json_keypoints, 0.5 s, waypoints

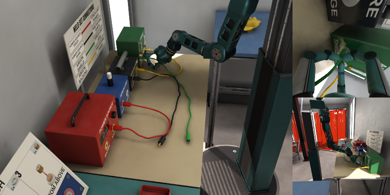R 443 -362 50, 76 -52 -39, 9 -51 85, 12, tips 0 -15 134, 11 6 135, -14 8 136. Base. Camera 542 1100 943, -5 -78 -62, -99 10 -5
{"arm": {"points": [351.5, -300.1, 97.2, 441.1, -354.0, 36.2, 444.1, -370.6, 63.9], "thumb": [0.0, -15.2, 134.4], "index": [11.1, 6.4, 135.3], "middle": [-13.5, 7.8, 135.6]}, "base": [0.0, 0.0, 0.000]}

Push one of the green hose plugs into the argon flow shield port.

{"arm": {"points": [348.7, -300.8, 98.2, 439.2, -355.6, 39.8, 441.8, -370.1, 64.4], "thumb": [0.0, -14.3, 133.9], "index": [10.5, 6.0, 134.2], "middle": [-12.4, 6.7, 134.9]}, "base": [0.4, 0.0, 0.001]}
